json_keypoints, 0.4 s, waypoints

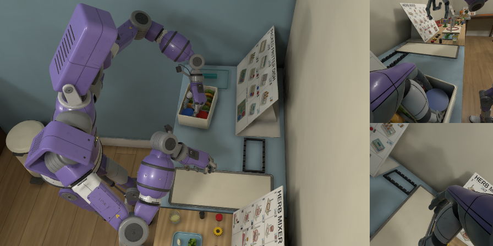R 435 -100 183, -1 0 -100, 100 -1 -1, 63, tips 15 8 125, 23 86 125, 6 85 126, -10 40 66. L 375 258 57, -40 -25 -88, -53 85 1, 32, tips 15 -15 125, 15 -79 126, 6 -44 69, -10 -41 60. Base. Camera 512 -770 1395, -9 58 -81, 100 5 -8
{"right": {"points": [436.1, -100.9, 303.3, 394.0, -100.3, 183.6, 476.8, -100.7, 183.1], "thumb": [15.0, 7.7, 124.5], "index": [23.5, 85.7, 125.3], "middle": [5.9, 85.4, 125.5], "ring": [-9.9, 40.0, 66.0]}, "left": {"points": [423.3, 288.0, 162.2, 361.1, 280.2, 56.7, 388.6, 236.6, 56.4], "thumb": [15.5, -14.9, 124.6], "index": [14.8, -79.0, 125.6], "middle": [6.3, -43.7, 68.7], "ring": [-9.6, -41.3, 60.4]}, "base": [0.0, 0.0, 0.000]}

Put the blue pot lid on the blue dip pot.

{"right": {"points": [436.0, -101.1, 303.2, 393.9, -100.4, 183.4, 476.9, -100.8, 183.0], "thumb": [15.1, 7.4, 124.5], "index": [23.4, 85.9, 125.3], "ring": [-10.4, 40.2, 65.7]}, "left": {"points": [423.0, 288.3, 162.4, 360.3, 281.7, 56.8, 389.1, 236.0, 56.3], "thumb": [15.4, -13.7, 124.6], "index": [15.0, -80.2, 125.6], "middle": [6.3, -43.7, 69.5]}, "base": [0.0, -0.1, 0.000]}
